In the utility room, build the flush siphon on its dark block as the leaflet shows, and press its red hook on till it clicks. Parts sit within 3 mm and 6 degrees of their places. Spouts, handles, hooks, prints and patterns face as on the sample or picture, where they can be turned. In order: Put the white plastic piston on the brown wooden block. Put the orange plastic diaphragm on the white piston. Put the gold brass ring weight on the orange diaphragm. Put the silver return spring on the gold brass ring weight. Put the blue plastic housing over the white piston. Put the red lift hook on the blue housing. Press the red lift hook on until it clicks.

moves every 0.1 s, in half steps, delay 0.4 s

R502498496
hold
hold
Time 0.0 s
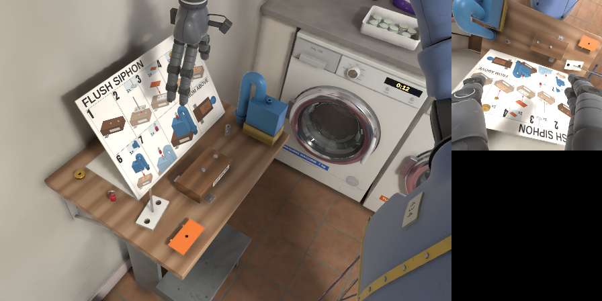C549 R493640431500600500469500405152t500408677i515590678m485590678e590532479

R501496499
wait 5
R500496494t500501500i500499500m500499500
R498492483500494500500t500509500i500491500m500491500
R491490467500488500500t500512500i500488500m500488500
R480512443500478500500t500511500i500489500m500489500
R471538421500470500500t500509499i500490499m500490499e435500470
R467554408500466500500t500507500i500489500m500489500e424504464
R466554407501464501500t500506500i500489500m500489500e421510464
R467556408500464503500t500506500i500489500m500489500e419514463
R468554407499464501500t500507500i500489500m500489500e420516460
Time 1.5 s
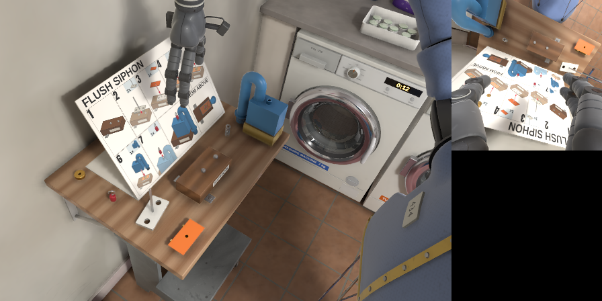C549 R490641422500600500481500402134t500421677i515577679m485577679e581531474

R468554407499464501500t500507500i500489500m500489500e420520457
R465554407499464501500t500508500i500489500m500489500e418522453
R465554407499464501500t500508500i500489500m500489500e419522447
R468554410499464501500t500509499i500488496m500488496e423524446
R473552421499468501500t500509499i500488491m500488491e431526452
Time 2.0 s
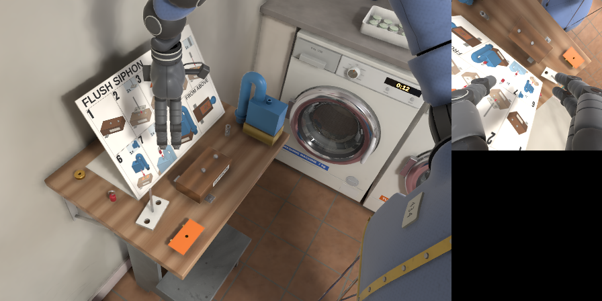C549 R481657398501600501514501401107t500431677i515561678m485561678e559532461

R478546438499474501500t500509500i500488486m500488486e444526460
R486536461499484501500t500509500i500488485m500488485
R495530480t500512493i500489490m500489490
R499514493t500512489i500490495m500490495
R502504496t500512485i500490499m500490499
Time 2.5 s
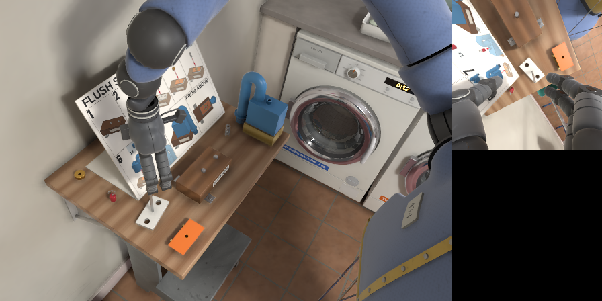C549 R472672376501600501544500410076t500444676i515542672m485542672e539537446

Rt500512488i500489500m500489500
Rt500509492i500495500m500495500
Rt500507497i500496500m500496500
Rt500505500i500498500m500498500
R500496497t500505500
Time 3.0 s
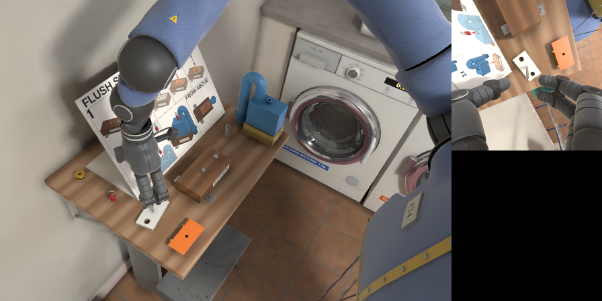C549 R471677372500600500548500412041t500462664i515526660m485526660e536540444

R502494496t500508500
hold
Rt500505500
Rt500500499i500498499m500498499
Rt500501500i500499500m500499500
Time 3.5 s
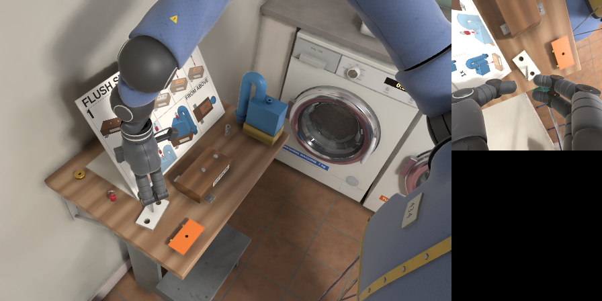C549 R470677372500600500548500412025t500473659i515520660m485520660e536540444

R503510497t500501500i500501500m500501500
R504532499i500501500m500501500
R506542500
R504534499
R503520497
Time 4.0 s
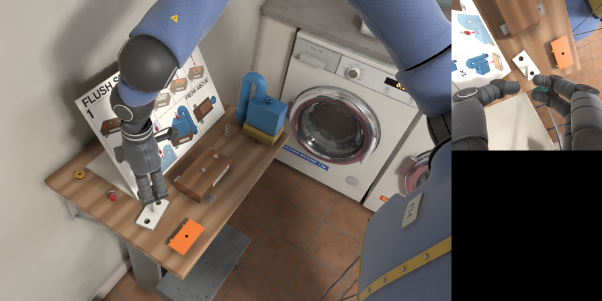C549 R471678372500600500548500412018t500478658i515519660m485519660e536540444

hold
hold
Rt500504500i500496500m500496500
Rt500505500i500495500m500495500
hold
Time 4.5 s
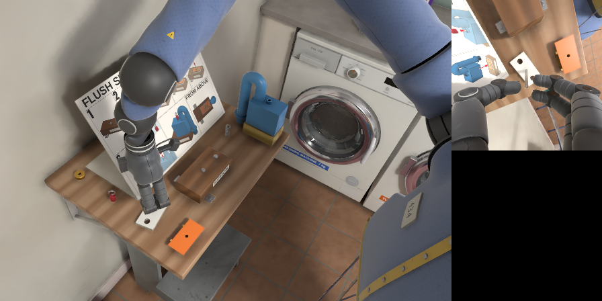C549 R471686372500600500548500412018t500479659i515520660m485520660e532545445

Rt500504500i500495500m500495500
Rt500503500i500495500m500495500
Rt500503500i500495500m500495500
Rt500504500i500495500m500495500
Rt500504500i500495500m500495500
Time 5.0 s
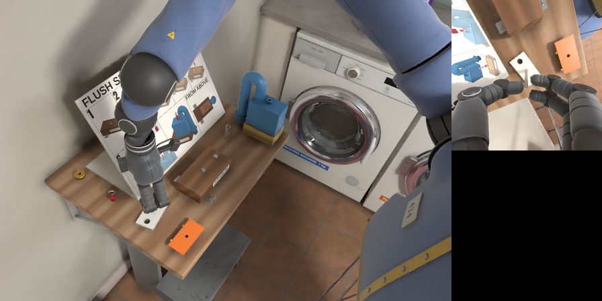C549 R471686372500600500548500412008t500484659i515515660m485515660e533545445

Rt500504500
Rt500500499i500500499m500500499
Rt500501498i500498498m500500499
hold
Rt500503499i500497499m500498500
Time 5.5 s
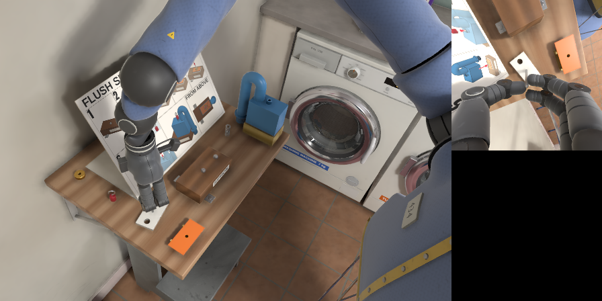C549 R471685372500600500548500412000t500488659i515509661m485508660e533545445

hold
R500488497t500501499m500499500e503494497
R501476499t500501499m500501500e510486499
R507458505m500501500e521478508
R514442515e535472517
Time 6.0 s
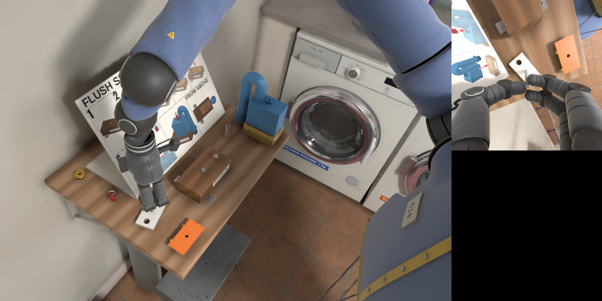C549 R471685372500600500548500412000t500488658i515509660m485507659e533545445

R530436538500506500500e554470538
R547440563500514500500e573474558
R559458579500520500500e579486571
R566474586501522499500e582498574
R564484587501522499500e581506573
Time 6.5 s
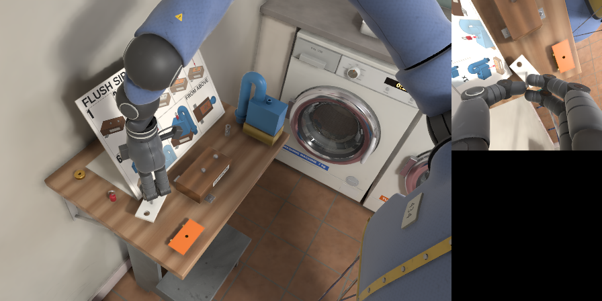C549 R474674376500600500546500411000t500488658i515509660m485507659e541538449

R562490585501520499500m500499500
R556494576500518497500t500502500e570536579
R548494561501514499500t500502499i500497498e558546572
R535496547501510499500e545530549
R524496529501506499500t500502499
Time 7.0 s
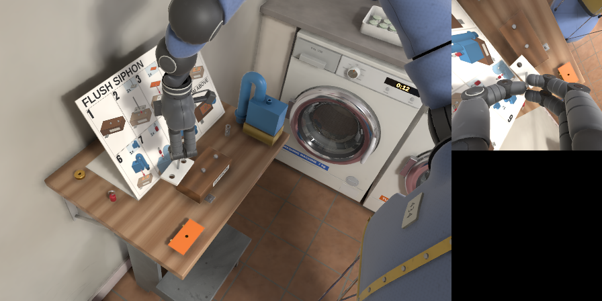C549 R490668400499600500529500404000t500488658i515509660m485507659e564537469

R511496512501504499500
Rt500501500i500497499
hold
hold
R520506492501502499500
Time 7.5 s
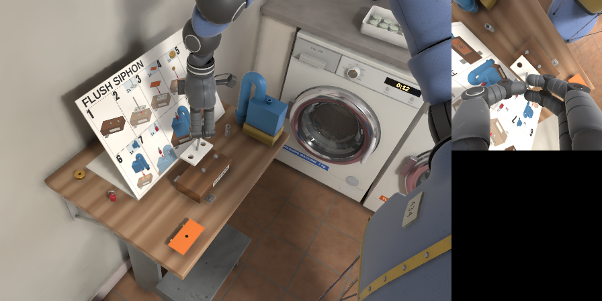C549 R499667411500600499521500402000t500489658i515509660m485506659e575543480

R537516485500504500500
R542520480500504500500
R536520483500504500500
R522518488
R512516492e500508506
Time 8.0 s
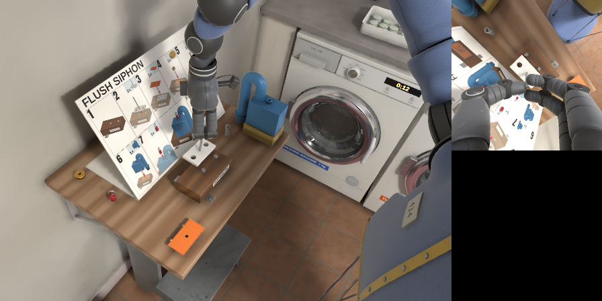C549 R502669410500600500519500402000t500488659i515508660m485506659e576544481

R504516496
R503514497
R503508497
hold
Rt500502499
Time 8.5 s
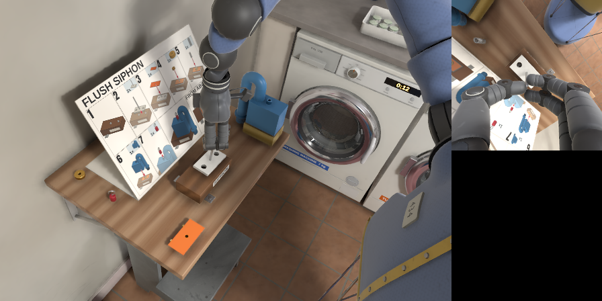C549 R507674408500600500517500401000t500488659i515508660m485506659e575546482

R500496497
hold
hold
Rt500499500i500502500m500501500
Rt500492501i500509501m500509501
Rt500486501i500516501m500516501
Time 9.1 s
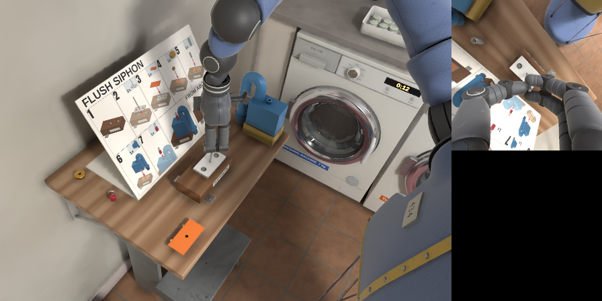C549 R507676408500600500517500401000t500490658i515506659m485506659e574547482

Rt500484502i500516501m500516501
Rt500489501i500512500m500512500
Ri500507500m500507500
hold
Rt500500499
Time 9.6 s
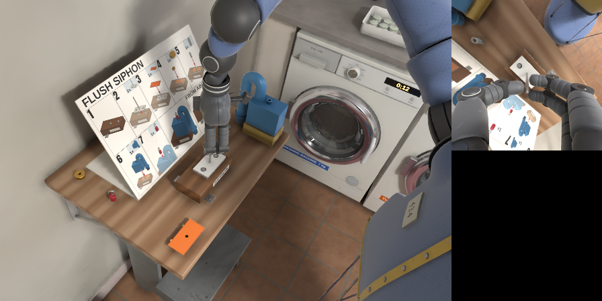C549 R507676408500600500517500401018t500478659i515519660m485519660e574547482

Rt500500499
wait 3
R491488484501492501500t500492500i500508500m500508500
R477482467501484501500t500491501i500509500m500509500
R458496443500474500500t500492500
R445518426500466500500t500497500e416498447
R441530416500462500500i500501500m500501500e406502437
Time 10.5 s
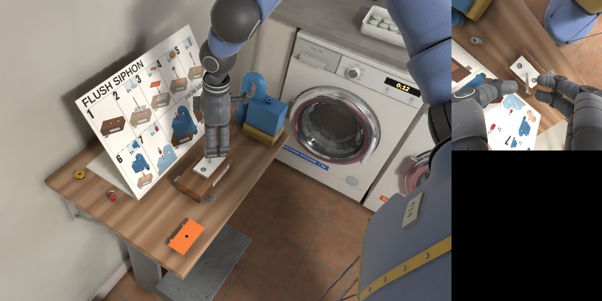C549 R507676408500600500518500402030t500473659i515526660m485526660e574546481

R450530413500460500500e412506437
R467530408499460501500e420510440
R484526406499462501500e427510439
R497528399499462501500e429512438
R508528400499462501500e436512437
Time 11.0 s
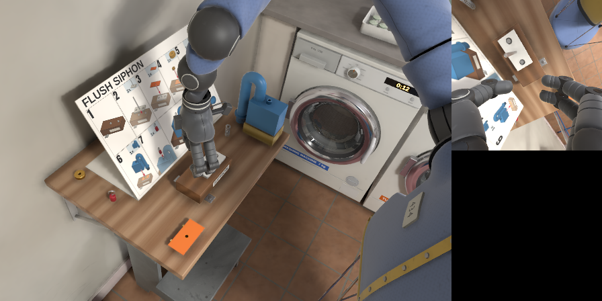C549 R494679390501600500545500411047t500464659i515534660m485534660e552545465

R515530404499464501500
R516530417499466501500
R509530445499474501500
R505528470499484501500
R505516487499492501500
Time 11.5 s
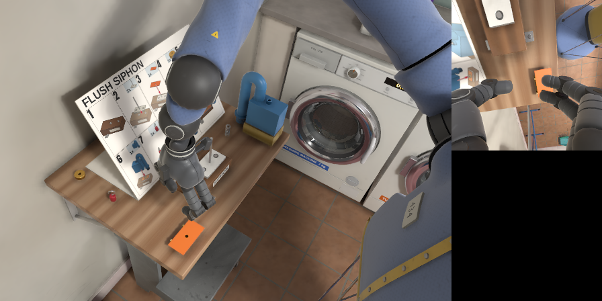C549 R492687365501600500573500432047t500464659i515534660m485534660e533546447

hold
hold
hold
R502522496e489516497
R502546496e478530493
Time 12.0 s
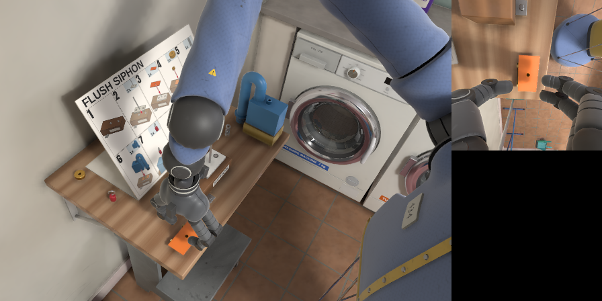C549 R494694355500600500584500446047t500464659i515534660m485534660e527550441

R502546496
R502530496500500500500
R503514497
hold
R501498499
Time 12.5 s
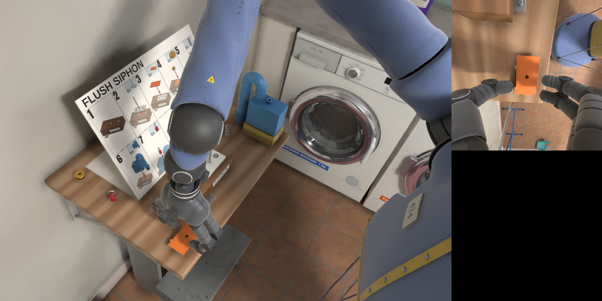C549 R494700354500600500584500446047t500464659i515534660m485534660e523554440

hold
hold
hold
Rt500504500i500495500m500495500
hold
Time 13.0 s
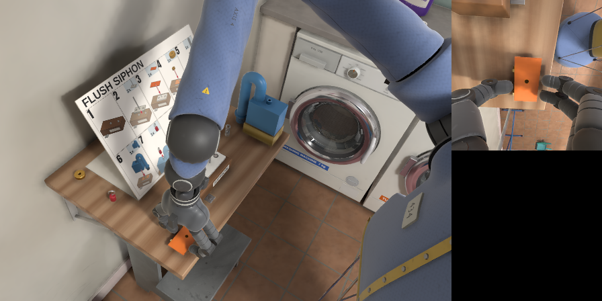C549 R494703354500600500584500446047t500464659i515534660m485534660e522556440

Ri500495500m500495500
Rt500506500i500495500m500495500
Rt500502499i500499499m500499499
Rt500502499i500499499m500499499
Rt500501499i500499499m500499499
hold
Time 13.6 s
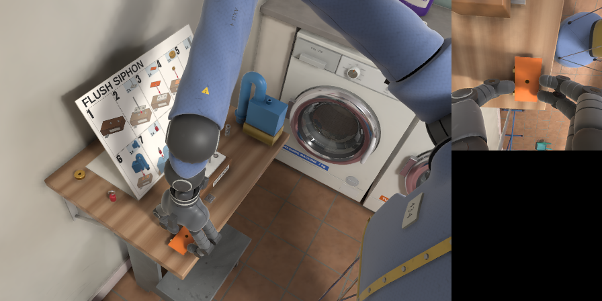C549 R494703354500600500584500446038t500469659i515529660m485529660e522556440

hold
Rt500501500
Ri500499500m500499500
hold
hold
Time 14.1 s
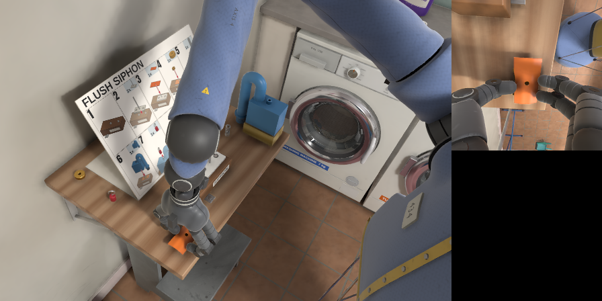C549 R494703354500600500584500446034t500471658i515528659m485528659e522556440

R501488499t500501500i500499500m500499500
R501476501
R504464516
R507452534i500499500m500499500
R509440557t500501500e562462552
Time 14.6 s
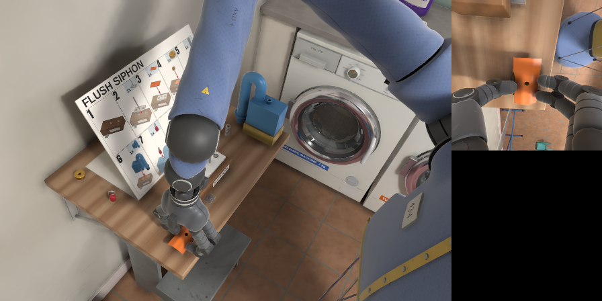C549 R494703355500600500584500446033t500472658i515527659m485527659e523555440

R511430574e578458564
R512426581501502499500m500499500e585460568
R512426584i500499500e589464567
R511428583501502499500t500501499e590468562
R511430580m500499500e588472557
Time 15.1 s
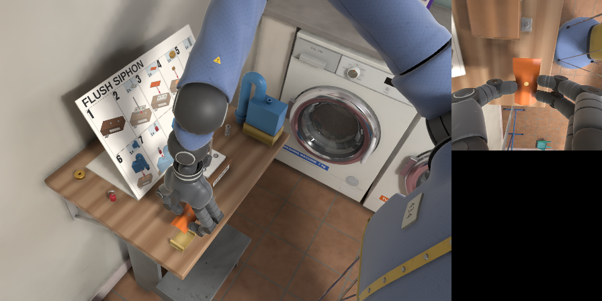C549 R496689366499600500584500446031t500472658i515526659m485526659e536546451

R510436570e577478546
R508446558t500501500e565482535
R507460543i500499500e547488525
R505474526e528494515
R502486511e512498508
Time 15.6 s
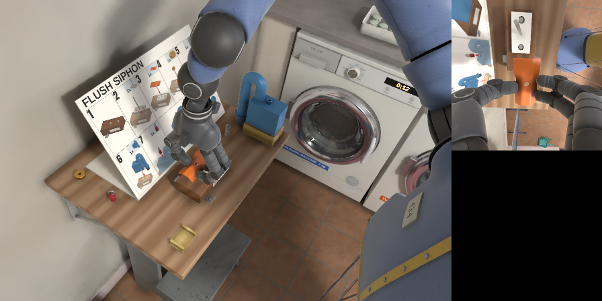C549 R498671389500600499583500445029t500473658i515525659m485525659e560538467

Re503500503
hold
hold
R514502515t500500501i500500501
R524506532
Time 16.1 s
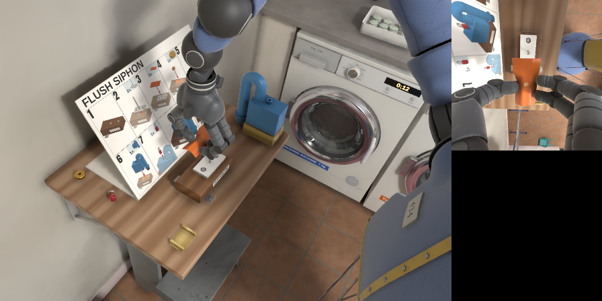C549 R499665396500600500583500444028t500474658i515525659m485525659e567536470

R532508541e538536550
R530510538e533548554
R520512528e521542540
R512514513
R504516502
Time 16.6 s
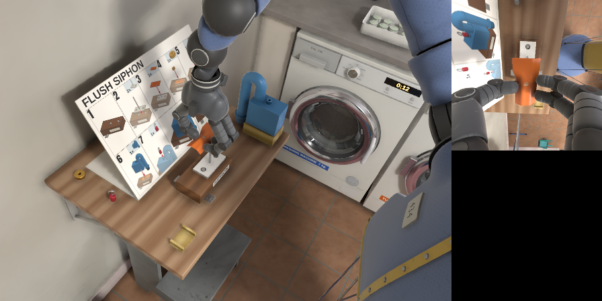C549 R503666402500600500583500445029t500474659i515525660m485525659e573539476

R502518496
R502518496
R501520499
R501528499
R501540499
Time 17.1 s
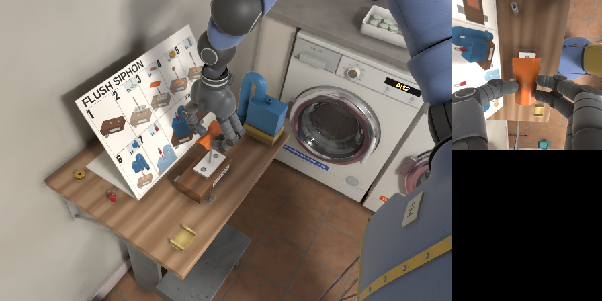C549 R506671406500600500583500445029t500474659i515525660m485525659e574545481

R501556499e478534509
R501566499e475554517
R502558496e478570526
R501544499e485558522
R501528499
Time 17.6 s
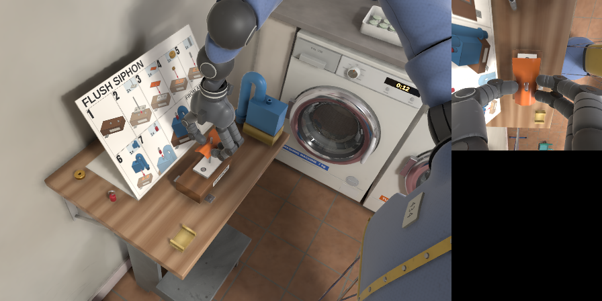C549 R506681406500600500583500444029t500474659i515525660m485525659e570551482

R502518496m500500501
R502506496t500497500i500503500m500502501
Rt500493501i500507501m500507502
Rt500490501i500510501m500510501
Rt500491501
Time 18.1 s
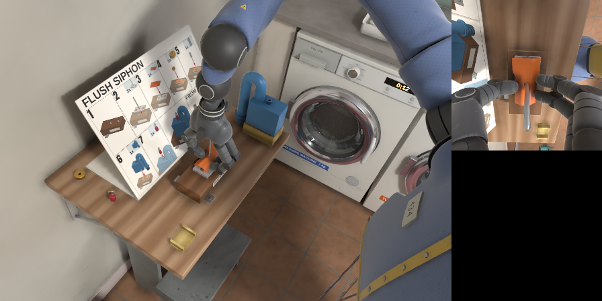C549 R506693406500600500583500444029t500474659i515525660m485525660e565562485

Rt500495501
hold
hold
hold
hold
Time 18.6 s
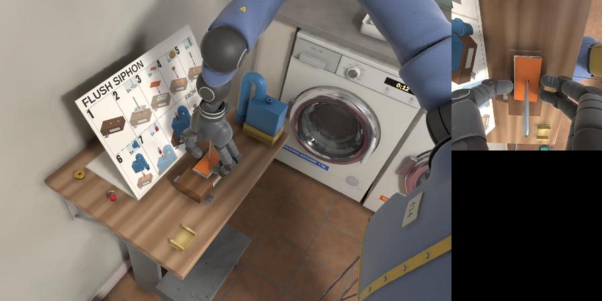C549 R506693406500600500583500444049t500463660i515534661m485535661e565562485

R498476491
R491454481
R472454452e473474471
R453470426t500505498i500496499m500496499e439472445
R441484413503494494500t500506498i500495499m500495499
R437490411507486490500
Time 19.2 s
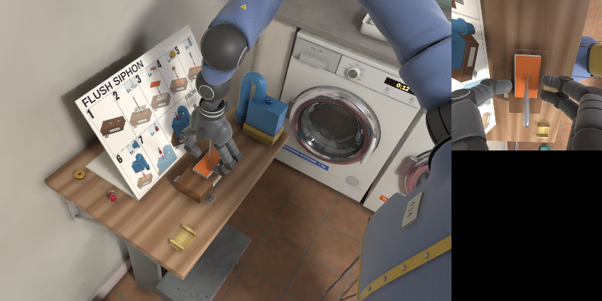C549 R505689405500600500583500444050t500463660i515535661m485535661e565560484

R436496412512484489500i500496499m500496499
R434496411512482489500t500503499i500499499m500499499e396484381
R434496417512482489500t500504499i500498499m500498499e407486376
R428496422512480489500t500501500i500499500m500499500e414490372
R419500436513478491500t500502500i500498500m500498500e422496371
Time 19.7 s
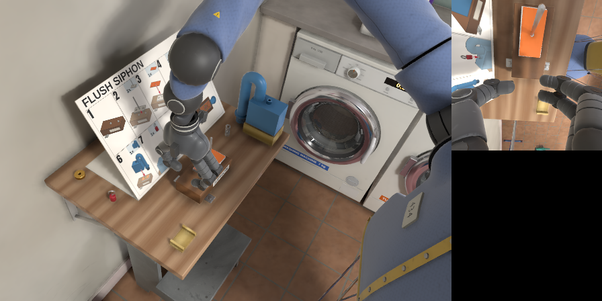C549 R490685383506600505587498451040t500468659i515530660m485531660e540553461

R407502455514478492500t500502499i500497499m500497499e430500371
R400502483513482493500t500499500i500500501m500499500e445506393
R401502510510484496500i500501501e461512419
R405504536509486498500t500498501m500501501e470516441
R410506550507488499500e475518452
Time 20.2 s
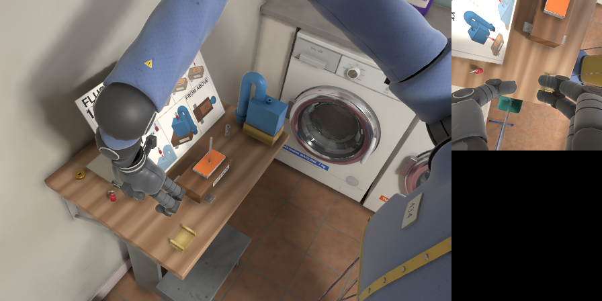C549 R469685366514597519594492468034t500472658i515528659m485528660e518550425

R411506557507488499500e475522455
R413508556507486499500e473528456
R416514556506484500500e473532459
R420520558504482502500
R433526551504482502500
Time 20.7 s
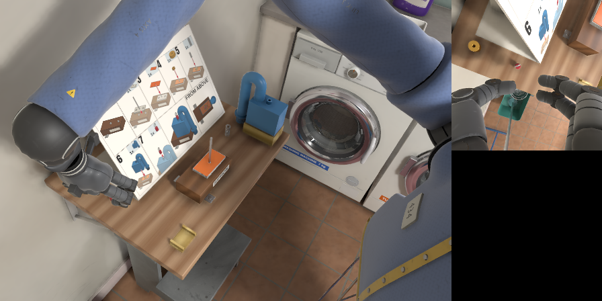C549 R443687375516595527597490479036t500470658i515528660m485528660e509554408

R446524542503484503500
R462518530503486503500
R475512520501490504500
R488504511
hold
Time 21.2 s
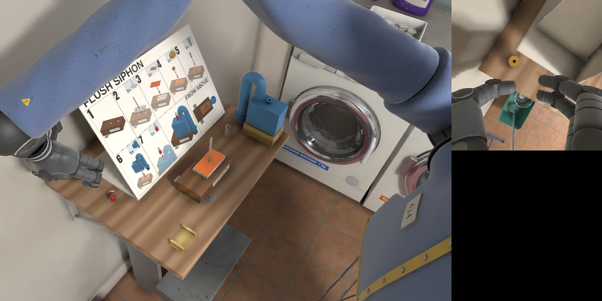C549 R423693388513594532599488494036t500470658i515528660m485528660e504562400

hold
hold
R503508521494486500500
R505518544490470501500e514514577
R506526554489466502500e518520593
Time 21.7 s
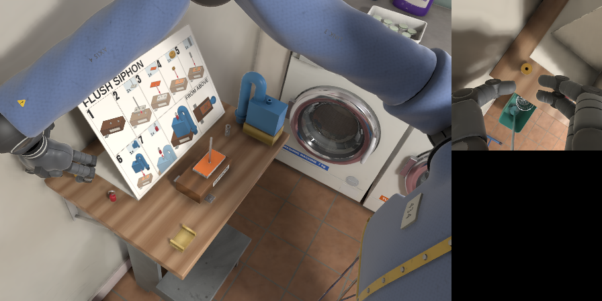C549 R420694391510594532599490498036t500470658i515528660m485528660e503563400

R507530546490472501500e515532584
R505530523493484501500e502538552
R503528506497494500500e493540525
R502522496
R502518496
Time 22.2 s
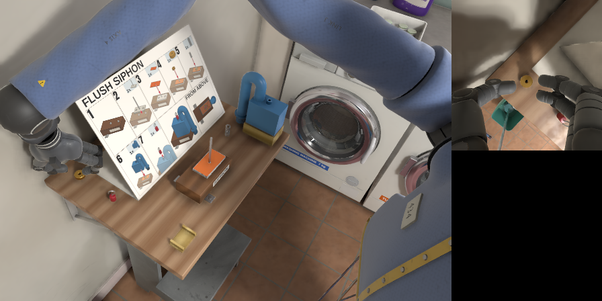C549 R420700401503596527598491520036t500470658i515528660m485528660e507565417

R501508499
hold
hold
hold
R500500497
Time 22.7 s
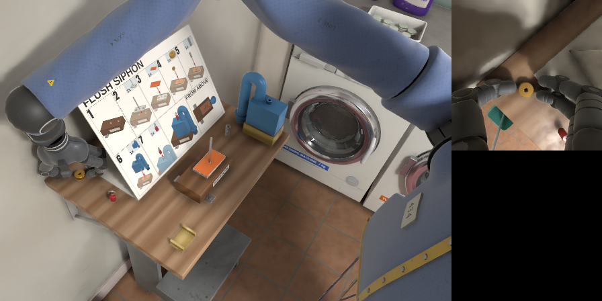C549 R420706401503597526597491523036t500470658i515528660m485528660e506571421

R500502497
hold
hold
hold
R503500497t500504501i500496500m500496501
Rt500512501i500488500m500488501
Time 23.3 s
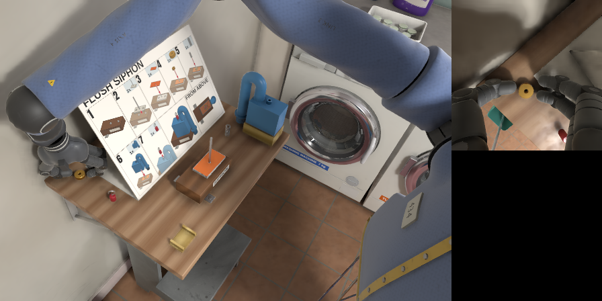C549 R420706402502597526597492523036t500470658i515528660m485529660e506571421

Rm500488500
Rt500500499i500499499m500500499
Rt500498498i500502499m500501499
Ri500503499
Rt500502499i500499499m500498500
hold
Ri500498500
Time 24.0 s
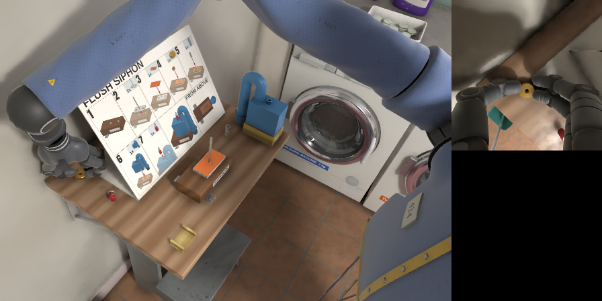C549 R420706402502597525597492523021t500478659i515520660m485522659e506571421

R500498497
Rt500501500
Ri500499500m500498500
R501492499
R502484496t500501500i500499500
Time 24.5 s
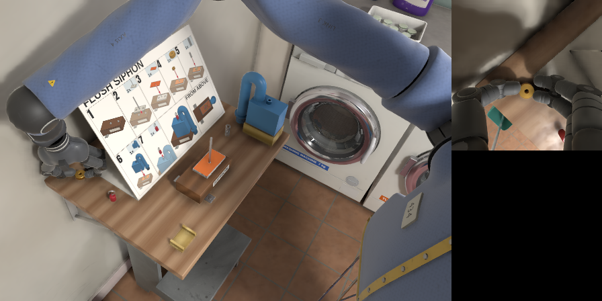C549 R420706402502597526597491523020t500478657i515520659m485522659e506571421

R500478492
R502476487m500499500
R502484490
hold
Rt500503501i500497501m500496501
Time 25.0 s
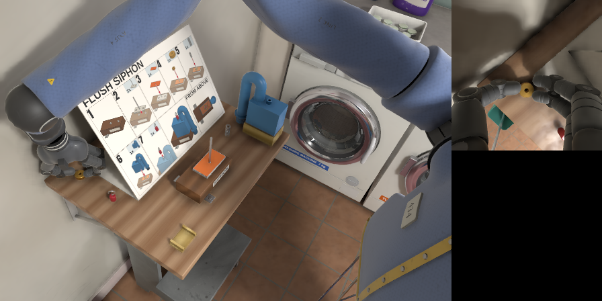C549 R420704401502597526597492523018t500479657i515519659m485520659e507570421

hold
Rt500499501i500500501m500501501
Rt500499500i500501500m500501500
Rt500497500i500503500m500504500
Rt500494500i500507500m500506500
